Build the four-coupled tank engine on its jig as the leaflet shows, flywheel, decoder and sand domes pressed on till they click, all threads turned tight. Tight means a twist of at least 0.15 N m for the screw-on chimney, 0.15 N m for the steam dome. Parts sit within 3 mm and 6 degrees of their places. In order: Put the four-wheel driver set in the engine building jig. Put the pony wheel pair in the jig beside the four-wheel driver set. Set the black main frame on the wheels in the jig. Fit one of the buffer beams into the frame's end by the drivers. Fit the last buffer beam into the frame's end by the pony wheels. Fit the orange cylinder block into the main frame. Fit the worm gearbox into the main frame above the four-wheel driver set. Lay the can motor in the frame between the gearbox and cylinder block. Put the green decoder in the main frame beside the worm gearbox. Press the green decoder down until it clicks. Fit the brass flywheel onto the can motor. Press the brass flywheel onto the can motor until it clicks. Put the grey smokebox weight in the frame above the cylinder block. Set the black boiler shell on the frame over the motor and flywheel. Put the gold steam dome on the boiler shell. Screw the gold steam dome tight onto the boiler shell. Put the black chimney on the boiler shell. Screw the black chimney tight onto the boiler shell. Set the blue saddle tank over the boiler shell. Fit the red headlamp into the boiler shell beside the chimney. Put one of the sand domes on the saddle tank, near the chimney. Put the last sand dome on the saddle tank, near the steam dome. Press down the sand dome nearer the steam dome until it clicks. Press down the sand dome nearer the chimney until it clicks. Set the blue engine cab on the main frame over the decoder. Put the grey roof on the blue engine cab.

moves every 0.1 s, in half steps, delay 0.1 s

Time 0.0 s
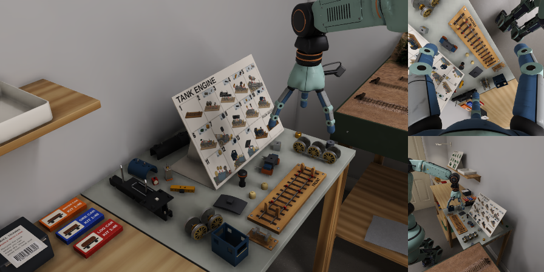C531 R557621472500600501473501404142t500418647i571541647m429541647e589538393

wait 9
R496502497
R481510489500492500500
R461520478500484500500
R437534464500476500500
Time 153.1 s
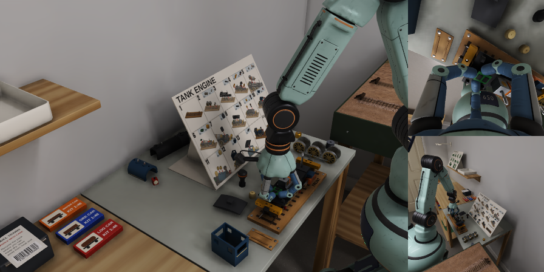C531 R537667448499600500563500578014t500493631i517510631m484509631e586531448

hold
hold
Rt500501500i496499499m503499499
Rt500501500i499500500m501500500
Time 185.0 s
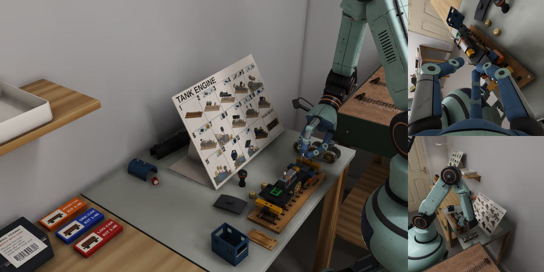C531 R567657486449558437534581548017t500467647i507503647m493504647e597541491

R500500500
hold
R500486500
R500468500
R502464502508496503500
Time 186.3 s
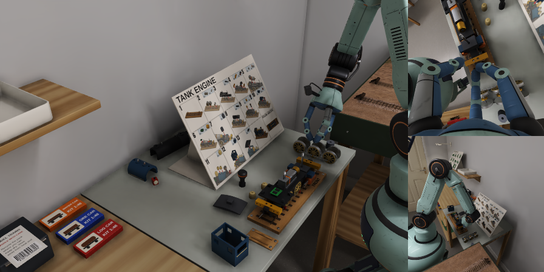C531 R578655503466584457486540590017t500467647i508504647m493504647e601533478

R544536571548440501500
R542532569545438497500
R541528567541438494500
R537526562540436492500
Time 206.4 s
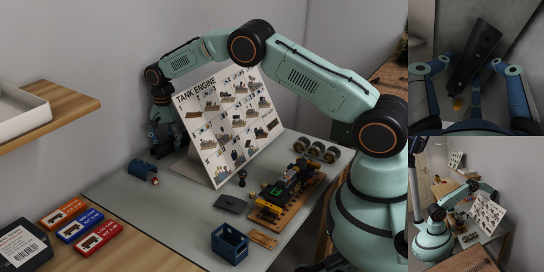C531 R461679539500600500431500572052t500448647i521512647m479513647e526580495

hold
hold
Rt500510500
hold
Rt500509500
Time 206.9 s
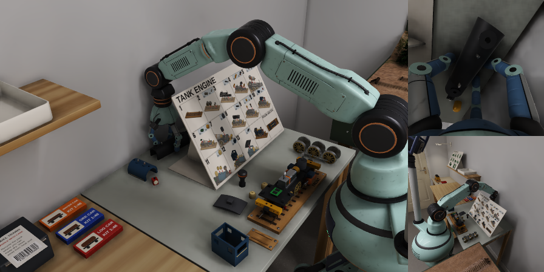C531 R461679539500600500431500572046t500456647i521512647m479513647e526580495

Rt500508500
Rt500508500
Ri500499499m499498500
Ri500498499
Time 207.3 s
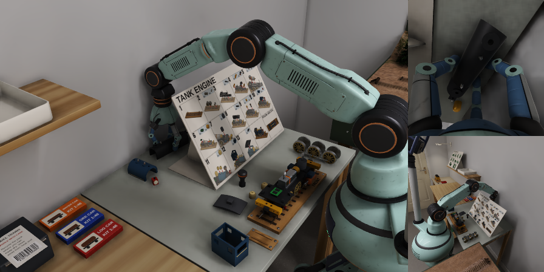C531 R461679539500600500431500572045t500460647i521514647m479514647e526580495

Ri500496498m499495499
Ri500494499m499493499
Ri500493499
Rm500493499
hold
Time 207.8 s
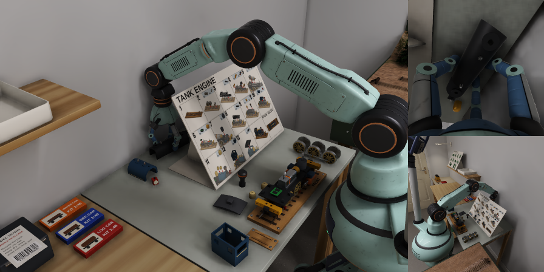C531 R461679539500600500431500572045t500458648i521512646m478512647e526580495

hold
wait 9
R502476500
R504448501
R510416501
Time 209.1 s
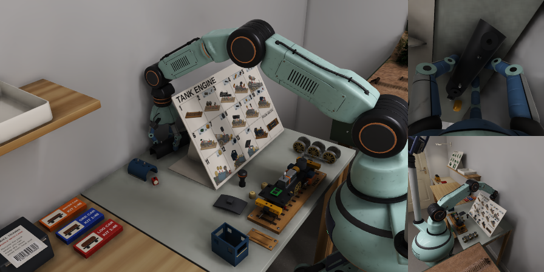C531 R461676540500600500431500572045t500457648i521512646m478511647e528577495

R516394502
R519380505
R519378505500500500500
R519376505
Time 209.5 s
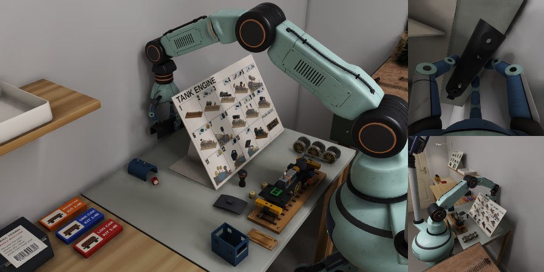C531 R465653540500600500431500572045t500457648i521511646m478511647e534565492

R522378503
R527378498
R530382490
R531390480
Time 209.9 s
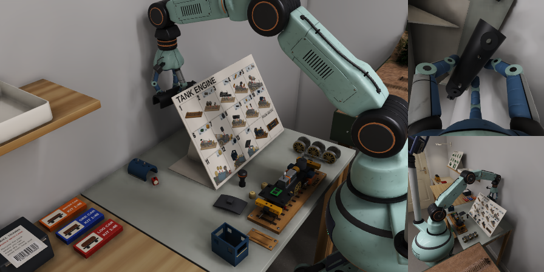C531 R470626540499600500431499572045t500457648i521511646m478511647e541555488

R532406474
R542432462
R554460449
R570482436
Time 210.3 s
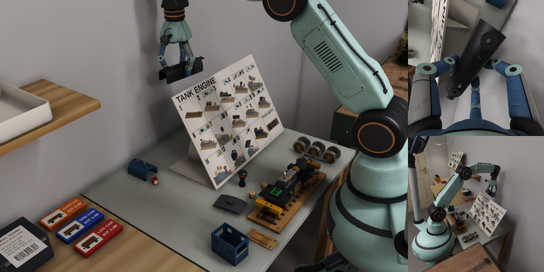C531 R480607531500600500431499572045t500457648i521511646m478511647e551543480

R582498427
R575520432
R561542444
R552572451
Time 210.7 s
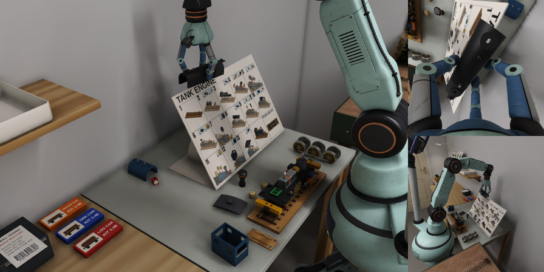C531 R496611517499600501431499572045t500457648i521511646m478511647e566532468

R548594453
R547602455
R547604456
R547604456
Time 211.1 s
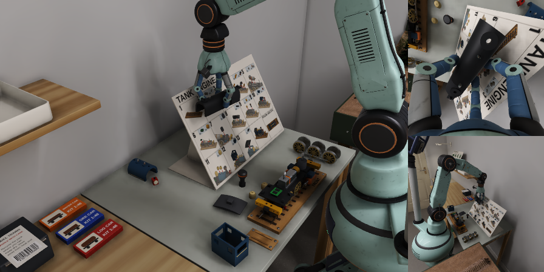C531 R506633507500600500431500572045t500457648i521511646m478511647e571530465

R549600457
R549586459
R544568462
R535550469
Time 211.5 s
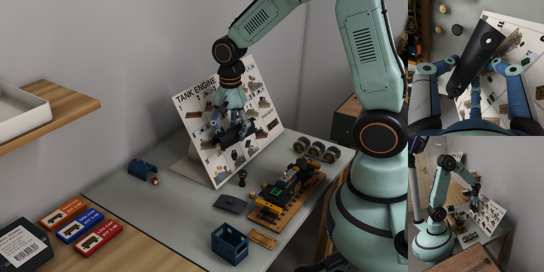C531 R516652498500600500431500572045t500457648i521511646m478511647e570530464

R523532479
R509514491
hold
hold
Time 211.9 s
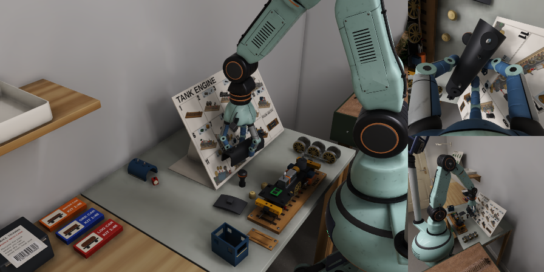C531 R519657495500600500431500572045t500457648i521511646m478511647e569530464

B499501500
B491505500
B479513500
B467520500
B462523500
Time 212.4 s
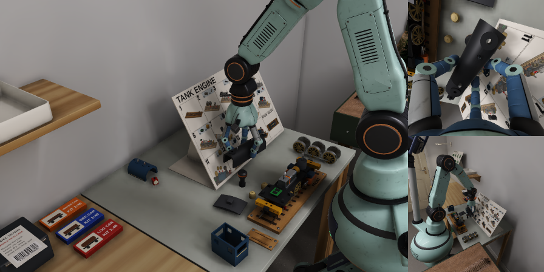C531 R523657491500600500431500572045t500457648i521511646m478511647e576530457

B466521500
B476515500
hold
hold
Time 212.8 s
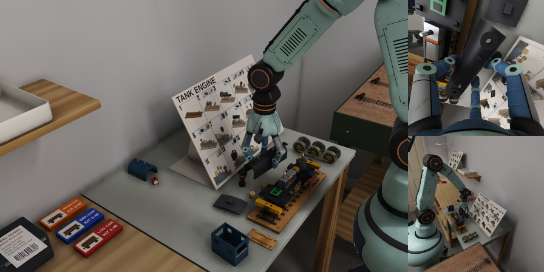C531 R535657478500600500431499572045t500457648i521511646m478511647e585530448

hold
hold
hold
hold
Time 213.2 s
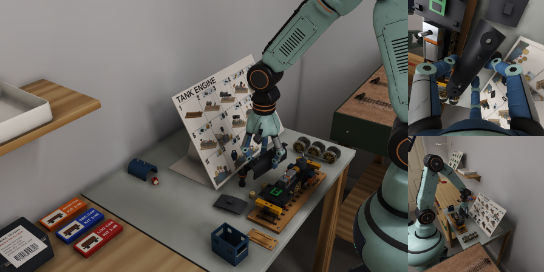C531 R533657480500600500431500572045t500457648i521511646m478511647e584530449

hold
R502498500
R511486496500498500500
R524472491500494500500
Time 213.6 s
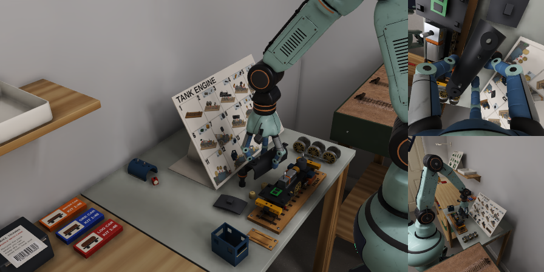C531 R534656479500600500430500572045t500457648i521511646m478511647e585529448

R532456491500490498500
R538450491498490498500
R546462487498490498500
R555482482498488498500
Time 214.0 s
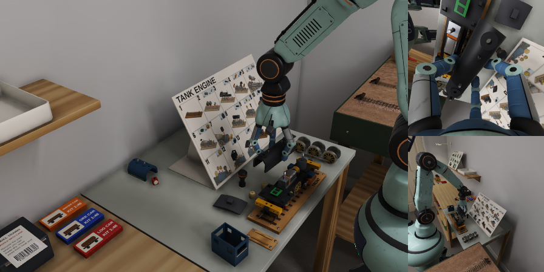C531 R541647477500600500426500567045t500457648i521511646m478511647e597526441

R551496481500488498500
R541504484500490498500
R522512491
R507516497
